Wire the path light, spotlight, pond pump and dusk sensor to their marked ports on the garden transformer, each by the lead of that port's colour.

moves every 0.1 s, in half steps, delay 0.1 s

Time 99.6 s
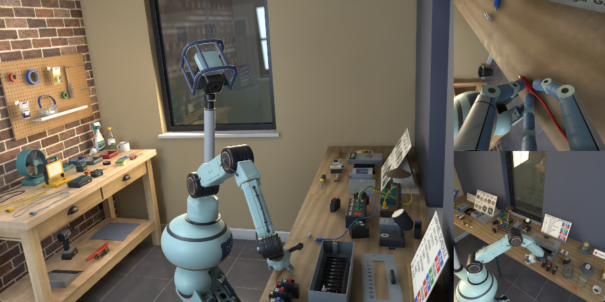C515 R534724632523569568478572434016t500483647i514506646m486507646e497614641

Ri500503500m500502501
R501504503
Ri500505501m500503502
Ri490497498m510497499
Ri484493491m516493491
Rm514494491
Ri489496493m510497493
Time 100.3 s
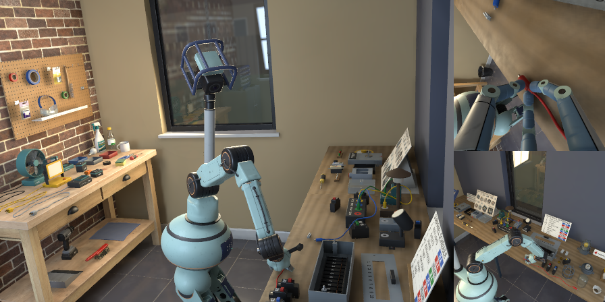C515 R534724633523569568478572434008t500483647i509502644m491502644e497614641

Ri490500495m509501495
Ri491500495
hold
hold
hold
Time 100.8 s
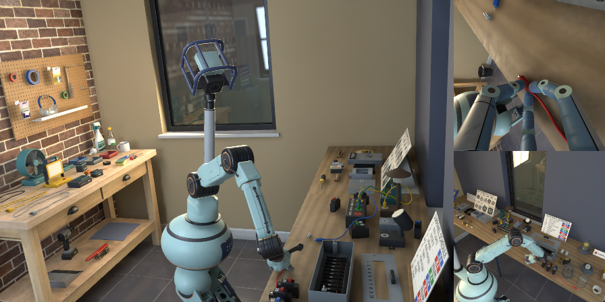C515 R534724633523569568478572434008t500483647i509503643m491503644e497614641

hold
R497468494
R494434483500504500500
R486408460496518498500
R477402439496534495500
R464412412502552492500
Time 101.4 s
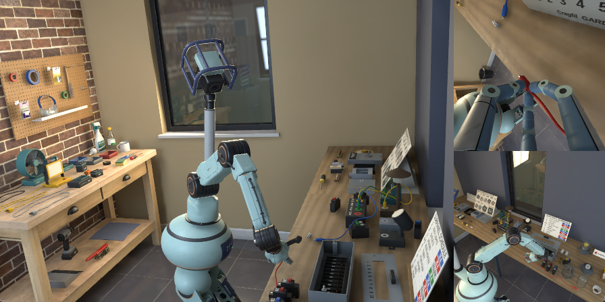C515 R532709626530570565473571435008t500483647i509503643m491503644e489603645

R457428392508566493500
R457438387508570493500
R460438394504572493500
R467432406498572495500
R470426413494572494500
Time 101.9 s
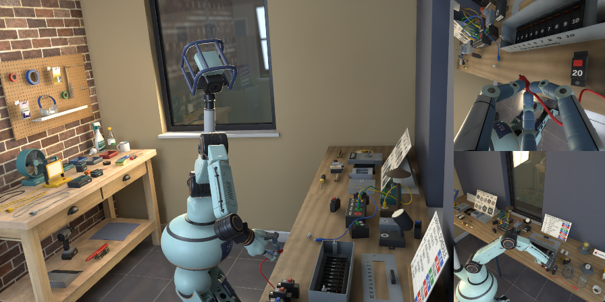C515 R522690597566565537445576465008t500483647i509503643m491503643e472596645

R470418410494570490500
R467414406496566486500
R466410401498560483500
R467410398498554478500
R467408395497552476500
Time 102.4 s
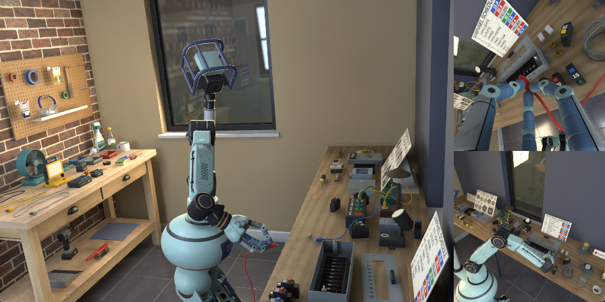C515 R514666570582557488443582499008t500483647i509503643m491503644e464587653

R467410395496552477500
R467408395493550476500
R468408396490544472500
R467410395490540472500
R468412393491540470500
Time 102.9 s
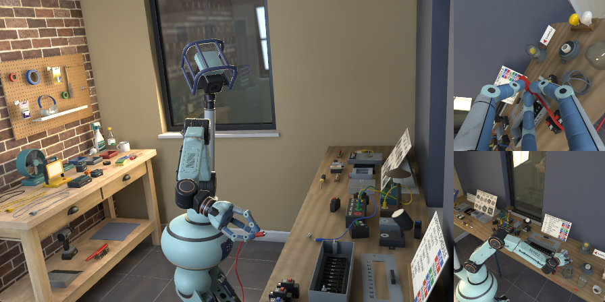C515 R504640540579536450468593516008t500483647i509503643m491503644e461587652

R470412392494542465500
R473412396498544462500
R477416401503544454500
R480420411504540447500
R484418430501530453500
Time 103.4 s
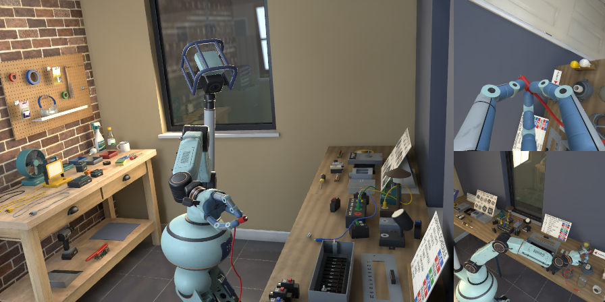C515 R495616511561510422510597521008t500483647i509503643m491503644e460594645

R490418449495520463500
R494422469492512477500
R498426483492506489500
R500428491
R503434499
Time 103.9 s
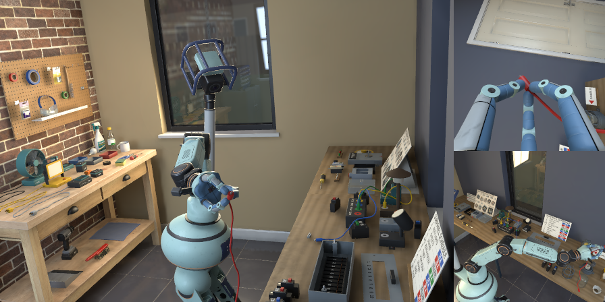C515 R491594500551494414536592515008t500483647i509504643m491504644e460598641

R506454515500500500500
R510476531503498504500
R513484546502494508500
R509484558500492512500
R505486565499490518500
